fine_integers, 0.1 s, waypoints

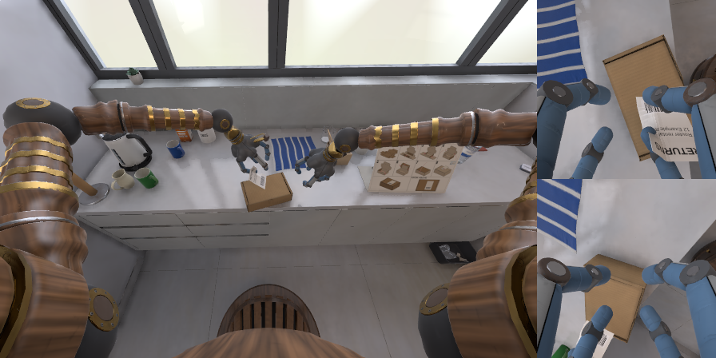R 646 -185 179, 24 27 -93, -94 32 -15, 59, tips 0 -40 179, 39 0 179, 0 39 179, -39 0 179. L 693 36 206, 8 -46 -88, -78 -58 23, 60, tips 0 40 179, 40 0 179, 0 -39 179, -40 0 179. Base. Head 0 52. Camera 112 -2 829, 62 0 -79, 0 -100 0
64634,-18450,17923,-16476,22326,1118,5894,0,-3963,17882,3880,29,17869,-6,3891,17857,-3934,-27,17869,69271,3650,20616,24570,-11649,3890,5995,0,4006,17858,3961,23,17882,-26,-3949,17851,-4016,36,17872,0,0,0,-6,9002

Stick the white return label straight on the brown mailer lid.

66636,-16590,17957,-16203,23884,2092,6344,0,-4263,17882,4280,29,17869,-6,4191,17856,-4234,-27,17869,69781,2241,20490,25254,-9677,3681,6009,0,4015,17857,3972,23,17877,-27,-3961,17846,-3922,34,17955,11,49,-6,-10,9004
